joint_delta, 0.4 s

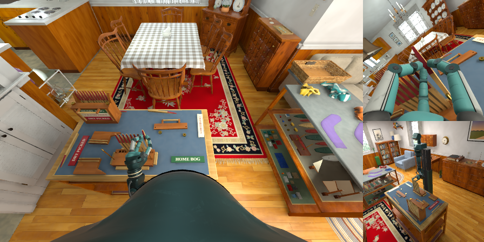R joints -62 -13 102 -134 -57 -91, 415 203 1107, 100 -7 -2, -5 -41 -91, 9, tips 0 -11 150, 15 9 153, -8 5 151. Torso joints 793. Base. Camera 103 1 1679, 59 1 -81, 1 -100 0

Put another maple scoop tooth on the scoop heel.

R499503488503490511491t500503498i487492493m509495495
